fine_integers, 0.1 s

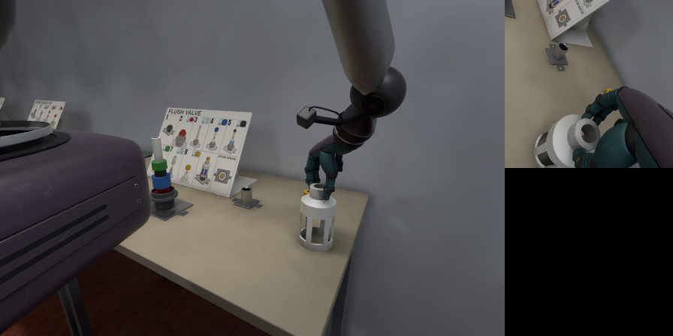R 482 -253 986, 0 0 -100, 88 48 0, 36, tips 15 22 124, 23 74 125, 6 73 125, -10 41 65, -21 39 58. Base. Camera -38 -246 1204, 91 26 -32, 28 -96 0
48246,-25261,98623,-15988,-27018,-8,3625,1535,2211,12386,2347,7371,12520,610,7300,12482,-980,4068,6452,-2103,3924,5841,0,0,0

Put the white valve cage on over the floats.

48225,-25118,99683,-15988,-27019,-9,2036,1699,3942,11928,2247,6371,12320,605,6534,12209,-980,4068,6152,-2003,3924,5541,1,24,0
